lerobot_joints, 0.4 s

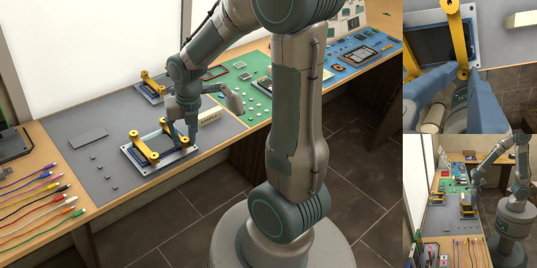R joints 26 9 132 -5 40 -153, 352 -170 58, -5 -4 -100, -75 -66 6, 24. Torso joints 38. Base. Camera 22 474 760, 30 -67 -68, -88 -47 6
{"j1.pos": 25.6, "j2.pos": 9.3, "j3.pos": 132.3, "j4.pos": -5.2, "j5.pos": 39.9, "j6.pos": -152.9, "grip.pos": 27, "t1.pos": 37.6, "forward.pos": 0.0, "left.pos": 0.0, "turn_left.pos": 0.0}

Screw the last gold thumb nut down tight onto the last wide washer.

{"j1.pos": 25.5, "j2.pos": 9.6, "j3.pos": 131.8, "j4.pos": -3.2, "j5.pos": 41.6, "j6.pos": -118.0, "grip.pos": 17, "t1.pos": 37.7, "forward.pos": 0.0, "left.pos": 0.0, "turn_left.pos": 0.0}
